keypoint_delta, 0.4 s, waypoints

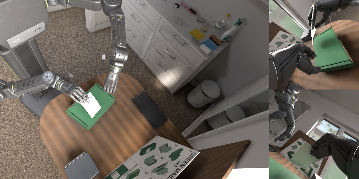R -87 711 321, 76 47 -45, 40 -88 -25, 0, tips 13 36 103, 18 43 106, 3 45 105, -10 42 101, -23 41 91. L 15 746 417, 0 100 -1, 25 1 97, 35, tips 12 -16 105, 17 -63 106, 3 -63 106, -10 -64 102, -23 -66 92. Base. Camera 888, 19 86 48, 98 -22 0

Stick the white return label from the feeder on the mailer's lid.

R504502506501500502501500502t502511496i499490496m500497499l500500500 L500500500499500496501500504t500500500i500500500m500500500r500501500l500500500 B500500500
